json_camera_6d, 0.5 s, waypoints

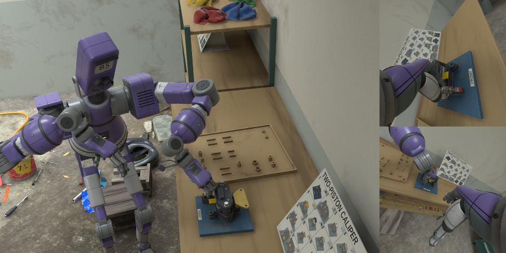R -274 141 1498, 8 83 56, 94 11 -31, 96, tips 15 -12 123, 21 106 124, 4 106 125, -13 107 122. L 68 244 1618, 42 62 66, -58 -38 73, 6, tips 15 -31 124, 16 -59 125, 6 -44 73, -10 -40 65. Base. Camera 2014, -7 -83 -55
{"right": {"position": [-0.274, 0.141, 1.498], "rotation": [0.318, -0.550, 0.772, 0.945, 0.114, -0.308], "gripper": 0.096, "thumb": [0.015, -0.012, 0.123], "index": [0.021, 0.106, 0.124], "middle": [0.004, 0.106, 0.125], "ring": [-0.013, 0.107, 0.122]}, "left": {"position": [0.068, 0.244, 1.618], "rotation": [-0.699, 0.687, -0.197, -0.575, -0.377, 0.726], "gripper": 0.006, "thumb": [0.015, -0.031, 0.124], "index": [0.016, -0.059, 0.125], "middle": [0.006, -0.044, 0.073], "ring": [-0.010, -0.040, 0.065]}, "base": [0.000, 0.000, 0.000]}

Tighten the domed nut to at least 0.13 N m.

{"right": {"position": [-0.274, 0.140, 1.499], "rotation": [0.318, -0.549, 0.773, 0.945, 0.115, -0.308], "gripper": 0.096, "thumb": [0.015, -0.012, 0.123], "index": [0.021, 0.106, 0.124], "middle": [0.004, 0.106, 0.125], "ring": [-0.013, 0.107, 0.122]}, "left": {"position": [0.067, 0.242, 1.621], "rotation": [-0.842, 0.233, 0.486, 0.321, -0.507, 0.800], "gripper": 0.000, "thumb": [0.017, -0.049, 0.119], "index": [0.018, -0.045, 0.119], "middle": [0.006, -0.044, 0.068], "ring": [-0.010, -0.040, 0.059]}, "base": [0.000, 0.000, 0.000]}
